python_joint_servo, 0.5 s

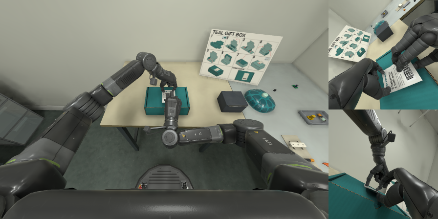R joints 53 21 -97 112 -49 -101 97, 473 -26 106, 87 -5 -50, 49 -9 86, 24, tips 16 26 124, 24 65 126, 7 64 125, -10 41 65, -22 40 59. L joints 69 14 -60 72 76 -69 -36, 556 -24 92, 9 1 -100, -17 99 -1, 26, tips 16 -19 124, 16 -76 125, 7 -44 75, -10 -40 66, -21 -39 60. Torso joints 277. Base. Head 0 52. Camera 92 0 556, 57 0 -82, 0 -100 0
right.servo_j([0.921, 0.372, -1.700, 1.951, -0.863, -1.757, 1.689])
right.gripper.move(0.024)
right.move_thumb(0.016, 0.026, 0.124)
right.move_index(0.024, 0.065, 0.126)
right.move_middle(0.007, 0.064, 0.125)
right.move_ring(-0.010, 0.041, 0.065)
right.move_little(-0.022, 0.040, 0.059)
left.servo_j([1.196, 0.251, -1.051, 1.253, 1.331, -1.199, -0.627])
left.gripper.move(0.026)
left.move_thumb(0.016, -0.019, 0.124)
left.move_index(0.016, -0.076, 0.125)
left.move_middle(0.007, -0.044, 0.075)
left.move_ring(-0.010, -0.040, 0.066)
left.move_little(-0.021, -0.039, 0.060)
torso.move(0.277)
base.move(0.000, 0.000, 0.000)
head.move(0.002, 0.908)

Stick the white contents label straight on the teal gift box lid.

right.servo_j([0.747, 0.389, -1.599, 2.072, -1.020, -1.740, 1.535])
right.gripper.move(0.020)
right.move_thumb(0.015, 0.029, 0.124)
right.move_index(0.024, 0.064, 0.126)
right.move_middle(0.007, 0.065, 0.125)
right.move_ring(-0.010, 0.040, 0.066)
right.move_little(-0.021, 0.040, 0.059)
left.servo_j([1.186, 0.250, -1.057, 1.244, 1.324, -1.192, -0.631])
left.gripper.move(0.024)
left.move_thumb(0.016, -0.022, 0.123)
left.move_index(0.015, -0.077, 0.125)
left.move_ring(-0.010, -0.040, 0.067)
